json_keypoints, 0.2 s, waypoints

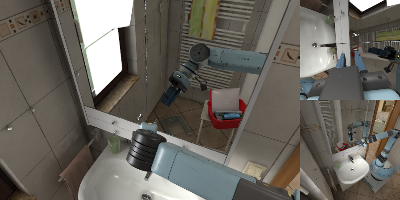R 641 -182 1378, 33 -69 -64, 13 -64 76, 30. Camera 428 249 1953, 32 -68 -66, -91 -42 -1
{"arm": {"points": [601.3, -99.2, 1454.7, 637.5, -166.5, 1358.9, 644.1, -198.2, 1396.4]}}

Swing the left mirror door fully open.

{"arm": {"points": [605.5, -93.7, 1419.6, 649.7, -173.3, 1337.5, 655.4, -198.3, 1379.9]}}
